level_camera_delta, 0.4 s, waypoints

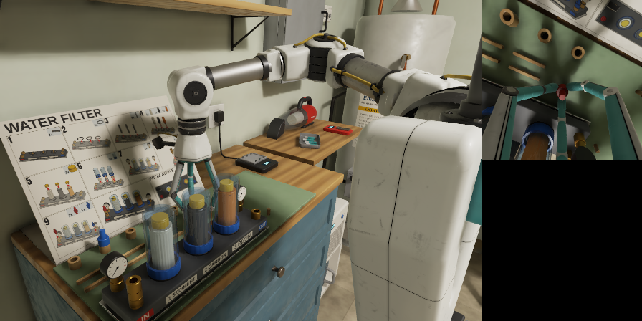R -100 395 630, 0 100 0, 68 0 74, 17, tips 0 -14 199, 13 8 199, -13 8 199. Base. Camera 433, 1 38 93, 100 -2 0

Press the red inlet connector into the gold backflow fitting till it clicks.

R500483499500500500515t500527488i464479481m537478481 B500501500
